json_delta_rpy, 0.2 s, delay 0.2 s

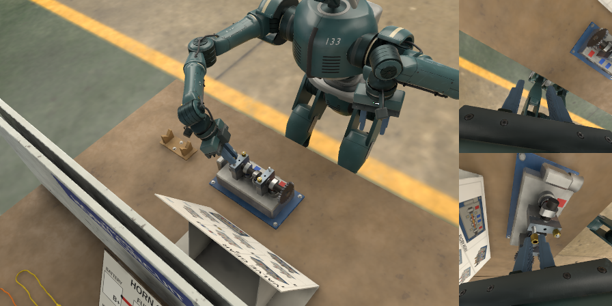R 541 -12 162, -22 38 -90, -86 -50 0, 12. L 329 318 313, 1 -1 -100, 31 -95 2, 40. Base. Camera 1056 628 1141, -41 -51 -76, -66 73 -14

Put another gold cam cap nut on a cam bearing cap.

{"right": {"position": {"x": -0.1, "y": -0.1, "z": -5.4}, "grip": 0.00}}
